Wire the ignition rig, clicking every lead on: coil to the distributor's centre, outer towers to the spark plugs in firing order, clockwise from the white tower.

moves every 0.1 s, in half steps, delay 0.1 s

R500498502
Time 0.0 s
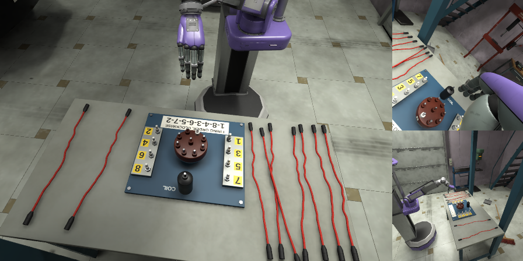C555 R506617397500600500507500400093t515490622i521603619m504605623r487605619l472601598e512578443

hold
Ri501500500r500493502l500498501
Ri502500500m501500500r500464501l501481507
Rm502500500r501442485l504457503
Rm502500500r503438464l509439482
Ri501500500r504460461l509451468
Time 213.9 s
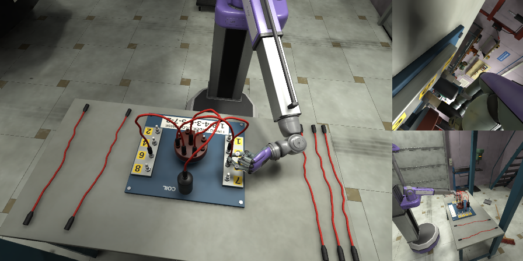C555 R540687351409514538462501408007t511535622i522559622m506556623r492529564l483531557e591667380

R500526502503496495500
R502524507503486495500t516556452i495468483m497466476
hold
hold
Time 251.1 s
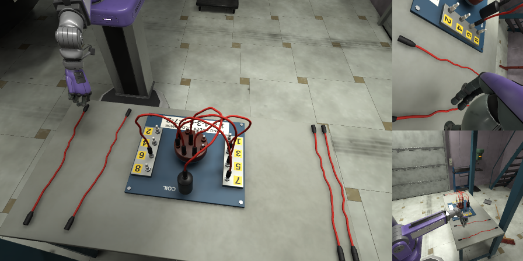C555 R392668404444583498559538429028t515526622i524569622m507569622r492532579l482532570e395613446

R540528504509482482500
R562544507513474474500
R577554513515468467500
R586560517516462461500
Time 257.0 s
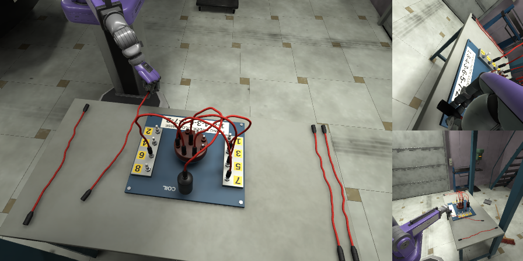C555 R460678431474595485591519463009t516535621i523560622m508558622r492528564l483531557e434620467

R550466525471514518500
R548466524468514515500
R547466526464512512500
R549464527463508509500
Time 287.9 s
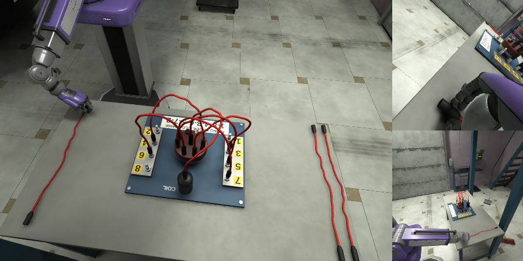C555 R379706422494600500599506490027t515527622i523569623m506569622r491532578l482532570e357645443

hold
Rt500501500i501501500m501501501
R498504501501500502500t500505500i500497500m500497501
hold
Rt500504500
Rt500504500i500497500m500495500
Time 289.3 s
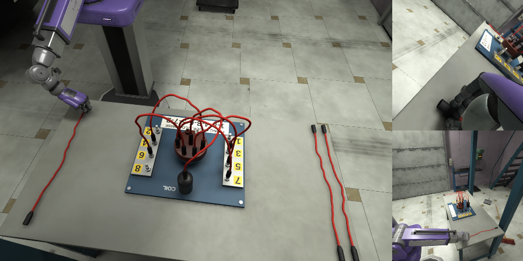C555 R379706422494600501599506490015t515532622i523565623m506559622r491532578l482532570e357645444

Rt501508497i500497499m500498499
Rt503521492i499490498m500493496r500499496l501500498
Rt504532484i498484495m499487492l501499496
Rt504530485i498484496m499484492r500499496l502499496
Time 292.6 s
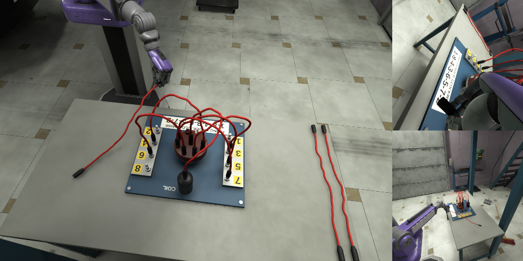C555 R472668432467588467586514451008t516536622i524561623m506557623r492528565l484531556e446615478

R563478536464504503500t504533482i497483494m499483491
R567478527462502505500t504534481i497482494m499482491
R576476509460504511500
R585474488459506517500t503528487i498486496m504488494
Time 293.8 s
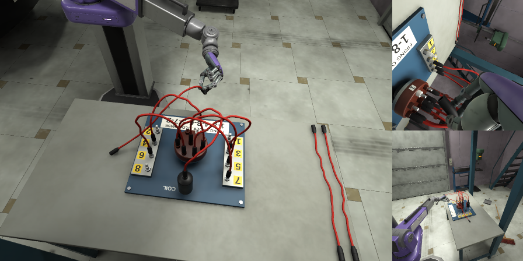C555 R515658406441525423579500439007t518536622i524561623m505556623r492528565l484531556e501638470

R505526388477494517500
R496528390480494514500
R491528405485494511500
R485528420489496510500
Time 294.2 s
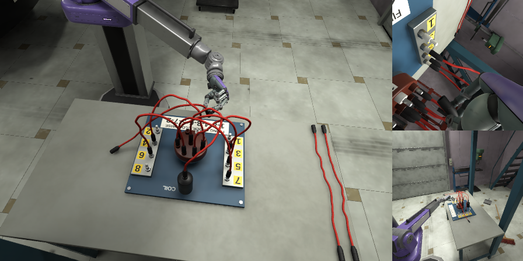C555 R518664383442506419582500442007t518536622i524561623m505555623r492528565l484531556e504651451

R483528444494496507500
R484530463495498503500t502532483i497483495m500485492
R492518484t501526488i498487496m500488494
Rt501530485i497485495m499486493
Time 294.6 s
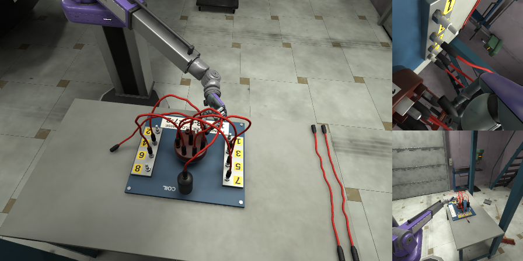C555 R516669373444500417583500444007t518536622i524561623m506555623r492528565l484531556e502657444

Rt500533483i497483494m498485492
Rt500527488i498486496m501489495
hold
hold
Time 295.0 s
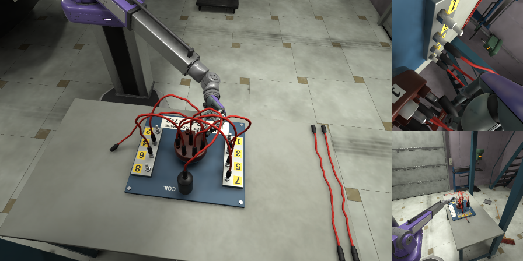C555 R516670372444500417583500444007t518536622i524562623m502554622r492528565l484531556e502658443

R498496500m500488494
hold
hold
R498496501
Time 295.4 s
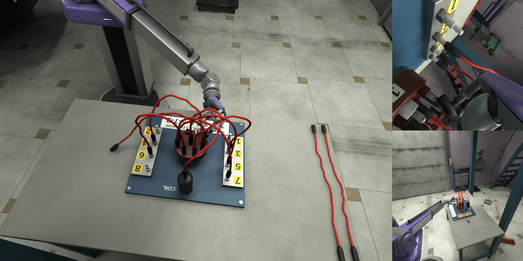C555 R516670372444500417583500444007t520536623i525561623m507555623r492528565l484531556e502658443

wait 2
R498492501
R498488501500500502500
R495492503499500514500
R490498506496500526500
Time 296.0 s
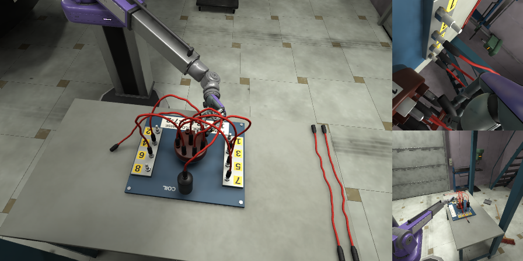C555 R516669372444499417583500444007t520536623i525561623m507555623r492528565l484531556e502657443

R493500504495500519500
hold
Rt499529486i496485495m498487493
Rt499527487i496485496m499488494
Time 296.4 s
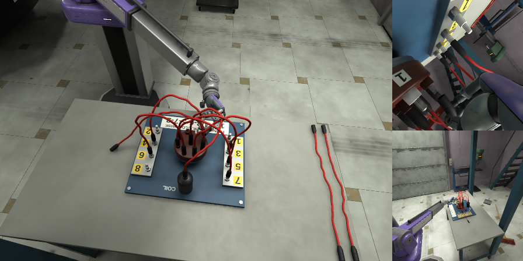C555 R515668372444490418582509443007t520536623i525561623m507555623r492528565l484531556e501659444

R498498501
R498502501m501489494
R498506501
R498506501
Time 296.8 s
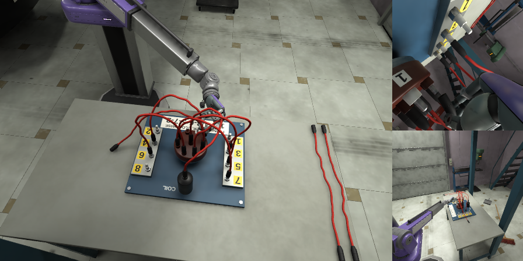C555 R515669372444491418582509443006t522536623i523562623m507554622r492528565l484531556e501659444

R498506501
R500508502
R500510502
Rt498529486i498484495m499489494
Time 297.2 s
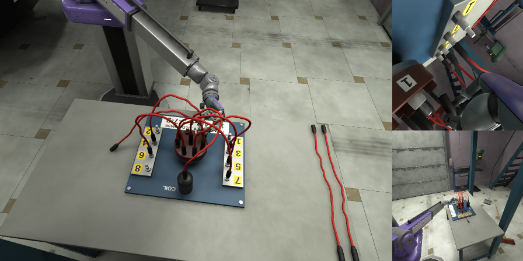C555 R515671373444490418582509443006t521536623i523562623m506553622r492528565l484531556e501661444

R498506500t499532484i498482495m499487493
Rt500535481i498481494m499486492
Rt500536480i498480493m499485491
hold
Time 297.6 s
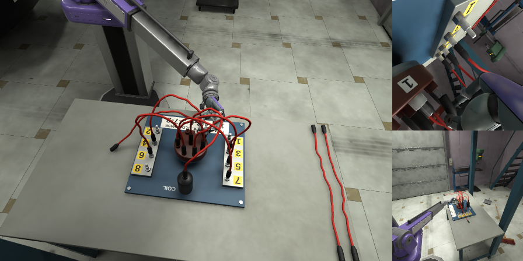C555 R515671373444490418582509443006t520536623i523562623m504553622r492528565l484531556e501661444

R498498501
R498494501
R498488501
R498482501
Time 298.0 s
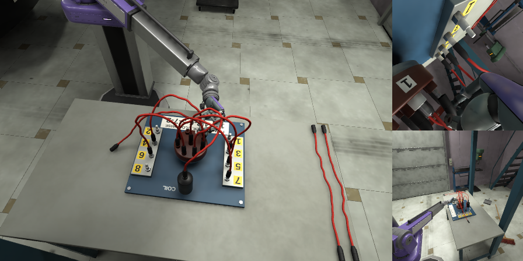C555 R515671372444491418582509443006t520536623i525561623m506553622r492528565l484531556e501660444

Rt499529485i496484495m500488494
Rt498527487i496486496m500490495
hold
Rt497527487
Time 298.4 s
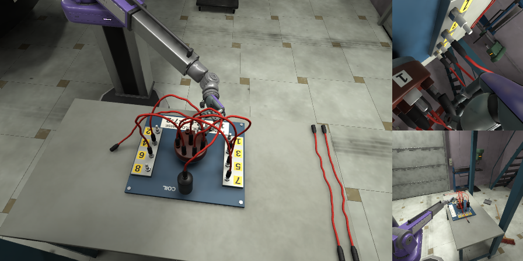C555 R515669373444491418582509443007t522536623i524562623m508554622r492528565l484531556e501659444

hold
hold
R495500503
R493504504
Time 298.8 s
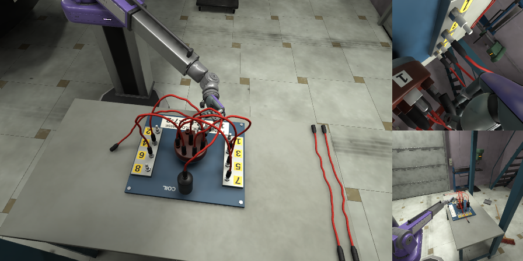C555 R515669373444491418582509443006t522536623i523562623m507554622r492528565l484531556e501659444

R493506502
R496506501
R498508501
R498508501
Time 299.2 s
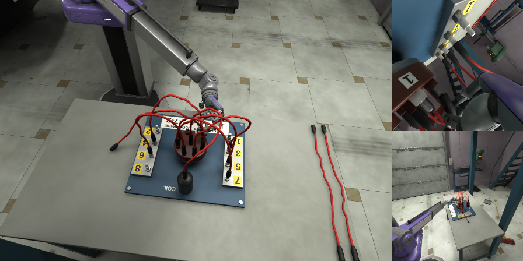C555 R514670373444491418582509443006t522536623i523562623m507554622r492528565l484531556e500660444

R498504501
hold
hold
R504506501504500516500t498531484i498482495m498487493
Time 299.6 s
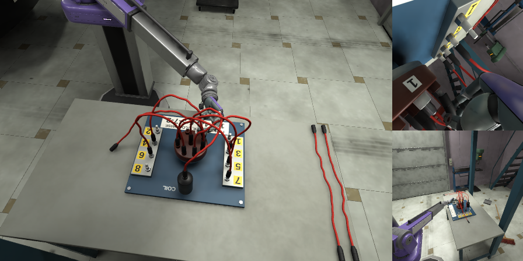C555 R514672373444491418582509443006t522536623i523562623m507554622r492528565l484531556e500662445

R508514500507500531500t501543472i496475491m497481488l500500502
R510520500509500531500t501544470i496474490m497480487
R508528500508500525500t503549464i494471488m497478485l500500501
R504530501505500514500t504553457i492468486m497476483
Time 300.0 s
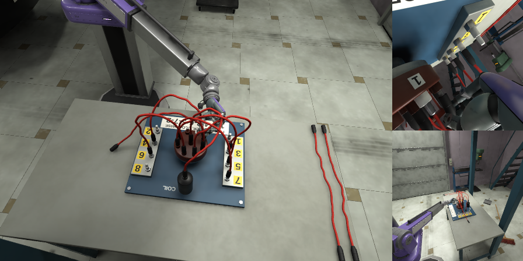C555 R515673373446484417579524444005t522536623i526561623m506551621r492528565l483531556e502662444

R501528502503498505500t506555450i493465483m497474480
R499530504504488501500
R497532505504484499500t507557449
R500528506502496499500i494466483
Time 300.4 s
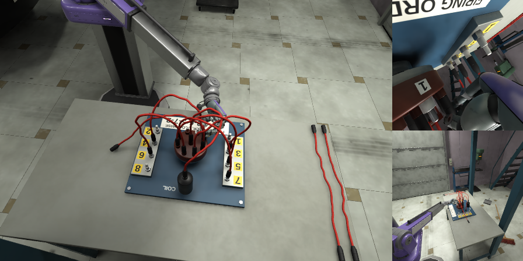C555 R516676373450481415579530447004t520535623i523560622m506549620r492528564l483531556e502665444

R505530505502512499500
R506530501505518497500
R504530501505516497500t509558448i494465482m498475481
R501528502505504497500
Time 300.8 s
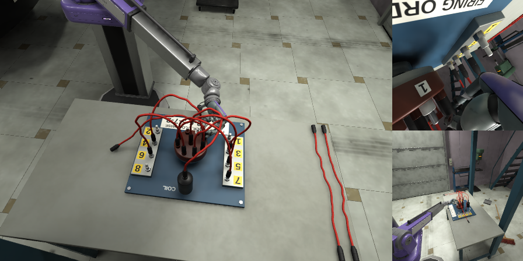C555 R517676372445481418576529442005t519534624i523559622m505548620r492528564l483531556e506666443

R499528506504492499500
R496528507
hold
hold
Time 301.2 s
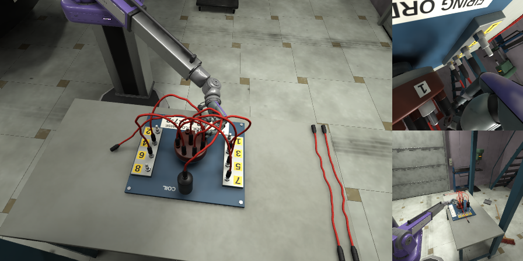C555 R517676372447481417577530444005t519533624i523558622m505548620r492528564l483531556e504666443

R497518505t508557454i495470485m499479484r500501500l500500502
R497510505t502539477i498485494m500494494r500501505l500500505
R495500505503500497500t497506495i500503500m501513501r500501506l500501512
R496490507t495493499i501509501m501520503r499502511l500501508
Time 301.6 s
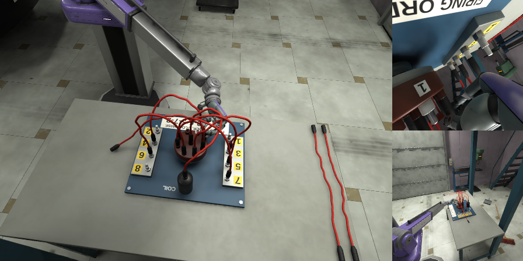C555 R516676372447481417577530444006t520534623i523560622m507550620r492529567l483531559e504665443

R504478516t494491499i501509501m499521503
R513464530500498500500t495490499i501508500m499515502r499501506l500501502
R511462548502492500500t499495500i500503500m500504500r500501503l500501505
R497466561505486503500t500499500i500499500m500499500
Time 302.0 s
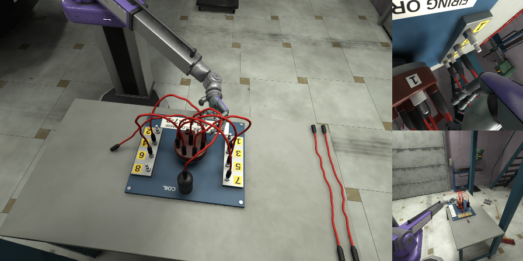C555 R518671377448483416578530446030t514526621i524570623m506571623r491531577l482532566e504661447

R465486557508476508500t501501501i500498500m500497500
R438508551512464511500
R421518546516458512500
R413518544516458512500
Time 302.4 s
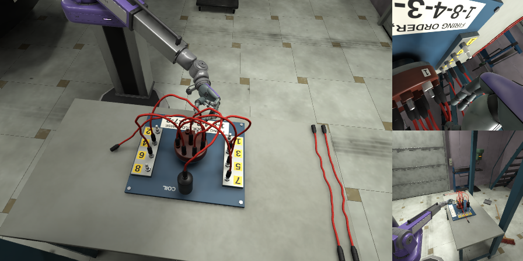C555 R511670388468486406585539465028t515526622i524568623m506569623r491532579l482532570e489655458

R409520541517458515500
R406522538520456517500
R406522530520458517500
R408520522520460517500
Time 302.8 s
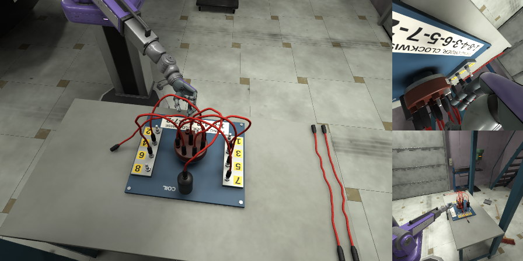C555 R491675397504499400585553503027t515526622i524568623m506569623r491532579l482532570e450649463

R412518515521462515500
R415516510521462515500
R412518507522462518500
R408518504524462520500
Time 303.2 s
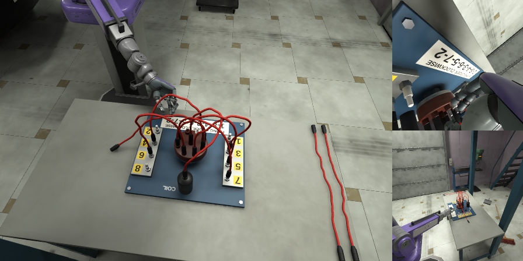C555 R476679400528513405575559531027t515526622i524568623m506569623r491532579l482532570e433644460

R404518503525462523500
R401518500527462523500
R402516498529460524500
R400516498529458526500
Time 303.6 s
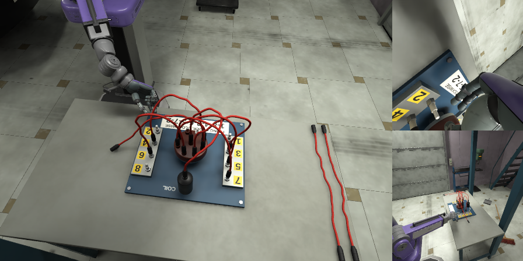C555 R457684402550536421552561560027t515526622i524568623m506568623r491532579l482532570e413639450

R398514495531456526500
R394514494533456527500
R397512493533456527500
R402512494533456527500
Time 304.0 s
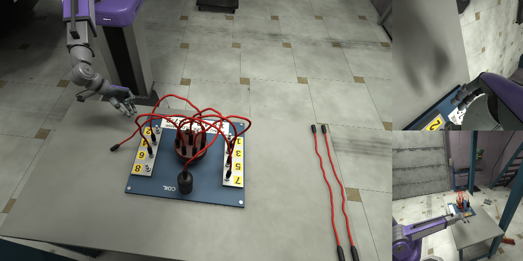C555 R433688403563563455513549586027t515526622i524568623m506568623r491532579l482532570e397634427

R415508493529462524500
R434506494522470518500
R462504495514484512500
hold
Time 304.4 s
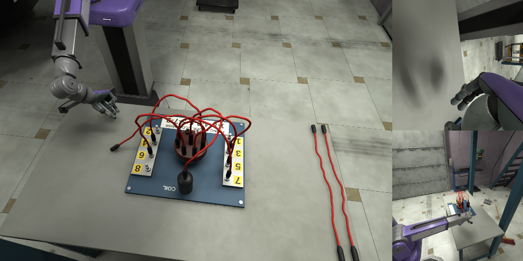C555 R420690404562576479488535593027t515526622i524568623m506568623r491532579l482532570e392634415

hold
R498498500
B501500500
B509502500
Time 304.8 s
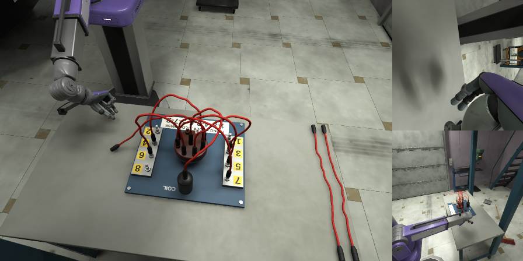C555 R419690403561577480487534593027t515526622i524568623m506568623r491532579l482532570e392634413

B522505500
B535508500
B544509500
B546509500
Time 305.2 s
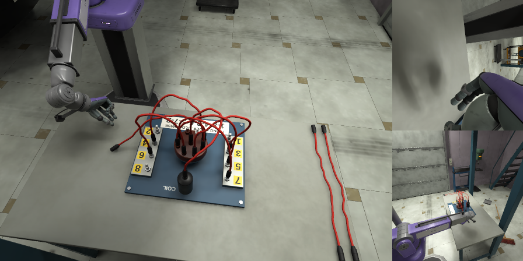C555 R421690392560577480487534593027t515526622i524568623m506568623r491532579l482532570e393634404

B539508500
B528506500
B514503500
hold
